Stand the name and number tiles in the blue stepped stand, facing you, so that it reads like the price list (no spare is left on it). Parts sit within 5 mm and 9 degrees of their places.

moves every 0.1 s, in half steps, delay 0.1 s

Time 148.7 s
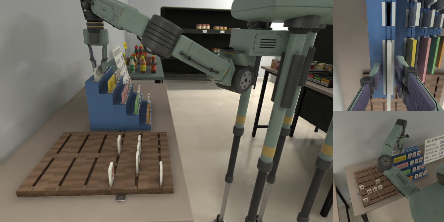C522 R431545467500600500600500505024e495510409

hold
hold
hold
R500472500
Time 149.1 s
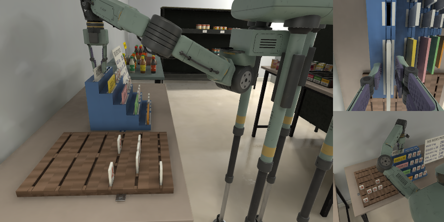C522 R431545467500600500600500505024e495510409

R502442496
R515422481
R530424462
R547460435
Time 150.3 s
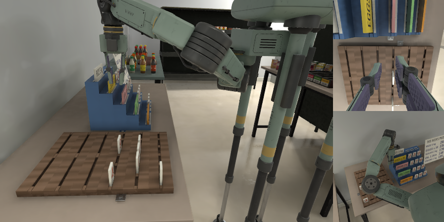C522 R456550432499600500600501505024e522515379

R556570425e596512453
R556570425e590522459
R554574425
R552578427
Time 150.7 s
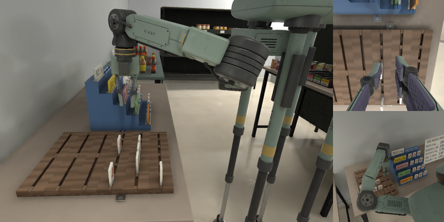C522 R468565416500600500600500505024e540520369

R550580433
R539582448
R524584467
R511572483
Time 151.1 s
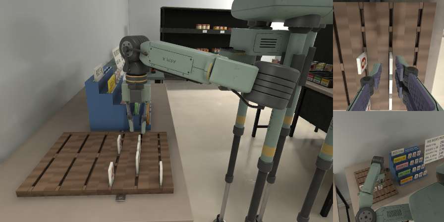C522 R477582404500600500600500505024e556531363

R504556496
R500528500
hold
R500500500
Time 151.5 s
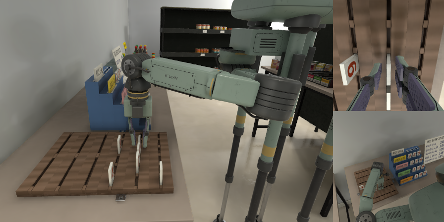C522 R478591403500600500600500505024e558537362

hold
hold
hold
R500500500500500500476
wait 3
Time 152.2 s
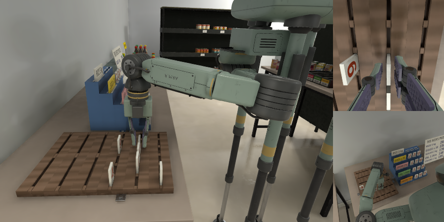C522 R478591403500600500600500505018e558537362

hold
hold
hold
hold
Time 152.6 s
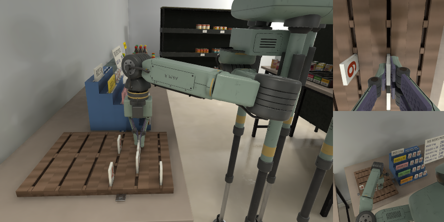C522 R478591403500600500600500505006e558537362

hold
hold
hold
hold
R500472500
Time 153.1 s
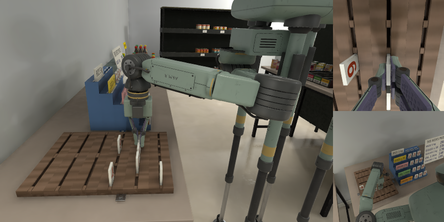C522 R478591403500600500600500505005e558537362

R498440502
R493414512
R484404529
R471408554
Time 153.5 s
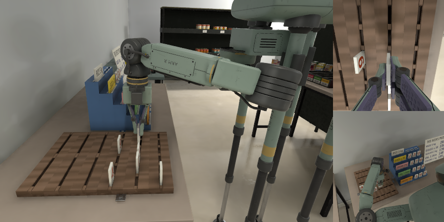C522 R477578404500600500600500505005e557532362

R460420572
R452430585
R451436587
R453438587
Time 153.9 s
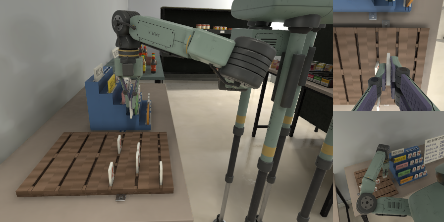C522 R469562419500600500600500505005e543521368

R453438587
R453440587
R451438589
R451438589
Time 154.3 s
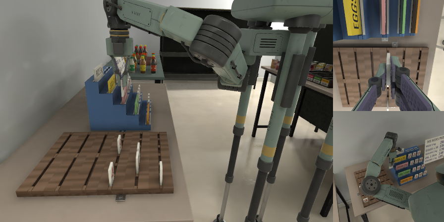C522 R459549437501600500600499505005e526511378

R451438589
R451440589
R451438589
R451438589
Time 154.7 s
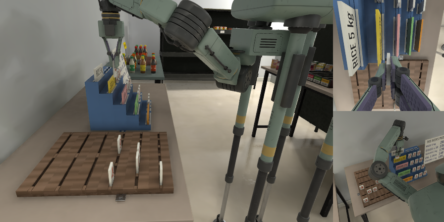C522 R448536456501600500600499505005e511503394

R451442587e437490594
R449446591e437498602
R449460591
R447486593
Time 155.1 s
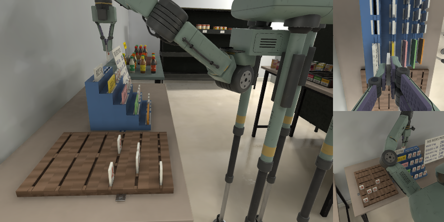C522 R438524475501600500600499505005e498499414

R451518589
R465558558
R485582523
R496578502
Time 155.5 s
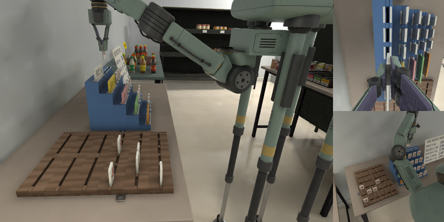C522 R430530490500600499600500505005e490501433

R498554498
R500528498
hold
hold
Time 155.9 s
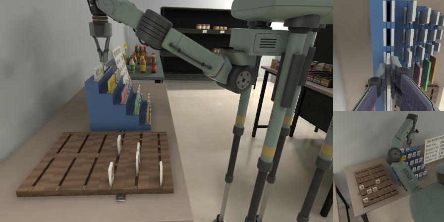C522 R429539490500600500600500505005e489506428

R500500500
R500502500
R500508500
R500516500
R500526500
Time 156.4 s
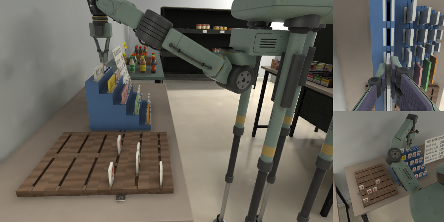C522 R429540490500600500600500505005e489506427

R500530500
R500522500
hold
hold
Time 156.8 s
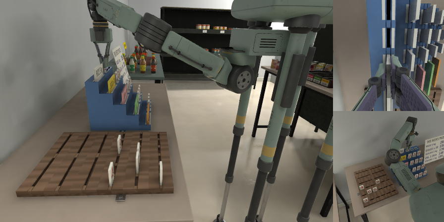C522 R429545490500600500600500505005e488509426

hold
R500500500500500500518
hold
hold
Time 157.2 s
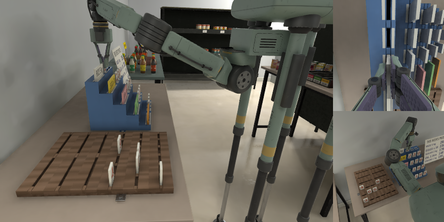C522 R430545490500600500600500505008e488509426

hold
hold
hold
hold
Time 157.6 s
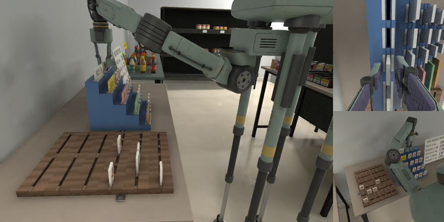C522 R430545490500600500600500505024e488509426

hold
R500472500
R502444496
R511424475
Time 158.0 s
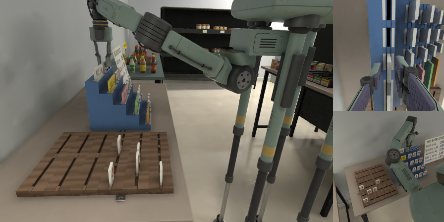C522 R429542490500600500600500505024e488508426

R521428449
R534456420
R543492404
R544520395
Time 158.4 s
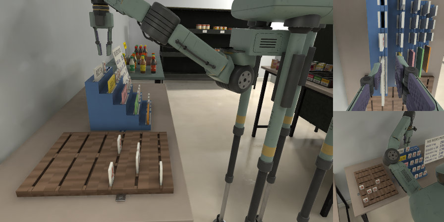C522 R435530478500600500600500505024e493502421

R546534395
R546544395
R545546399
R545550399
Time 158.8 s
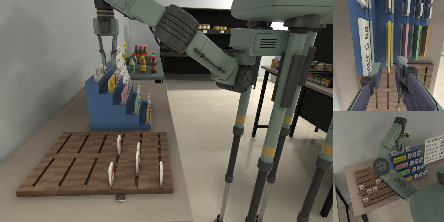C522 R444537456499600500600501505024e505505400

R545548399
R545548397
R545548397
R545546401
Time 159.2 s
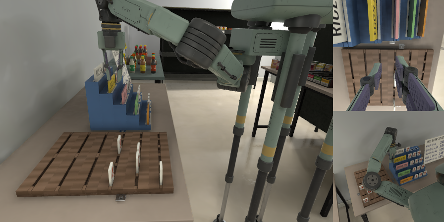C522 R454547435499600500600501505024e519513382

R545546403e585518449
R545548399e594504459
R545546399e590514463
R543546402e580532466
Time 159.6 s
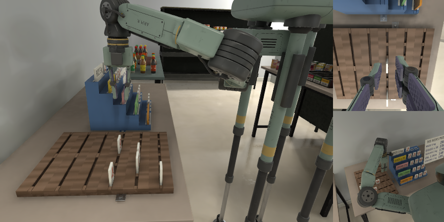C522 R463557414500600500600500505024e537517371

R543546402e583520474
R543548402e585506483
R545552401e579516486
R541560410e565532486
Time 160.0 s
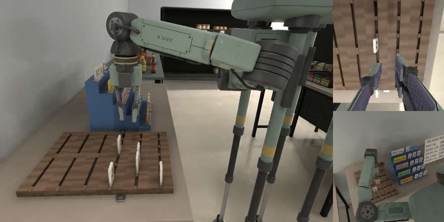C522 R472567394500600500600500505024e554522365

R538570418
R527580440
R514582465
R505572484
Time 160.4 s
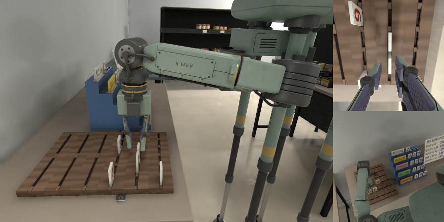C522 R479582379500600500600500505024e567530363

R502552496
R500528502
R500510502
hold
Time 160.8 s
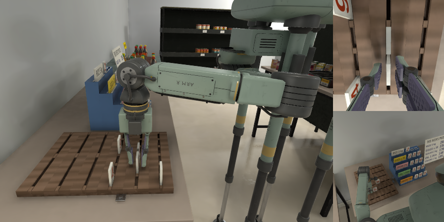C522 R479592378500600500600500505024e568536362

hold
hold
R500500500500500500476
hold
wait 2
